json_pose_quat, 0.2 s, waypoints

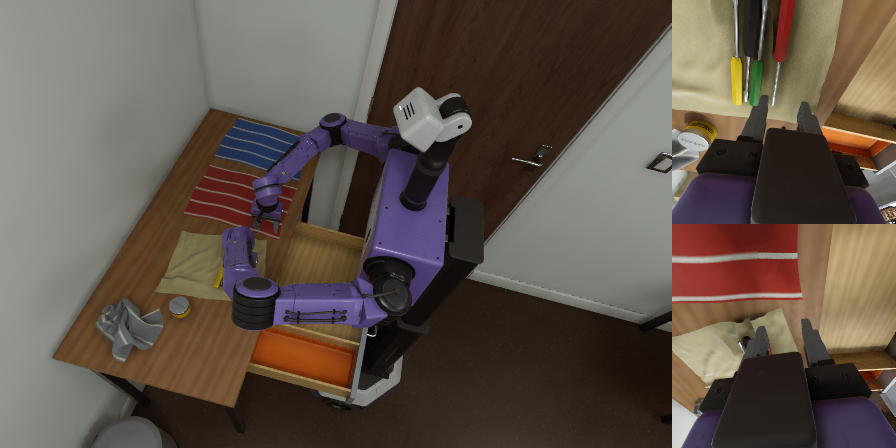R 447 -75 213, -1 0 -100, -99 -10 1, 48. L 475 107 183, 1 0 -100, -100 -7 -1, 43. Base. Camera 215 655 1365, 1 -58 -82, -97 -21 14
{"right": {"position": [0.447, -0.075, 0.213], "rotation": [0.001, 0.742, -0.670, -0.003], "gripper": 0.048}, "left": {"position": [0.475, 0.107, 0.183], "rotation": [0.002, -0.731, 0.682, -0.003], "gripper": 0.043}, "base": [0.000, 0.000, 0.000]}

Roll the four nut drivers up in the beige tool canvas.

{"right": {"position": [0.461, -0.049, 0.186], "rotation": [0.001, 0.748, -0.664, -0.003], "gripper": 0.045}, "left": {"position": [0.452, 0.137, 0.179], "rotation": [0.001, -0.737, 0.676, 0.001], "gripper": 0.046}}
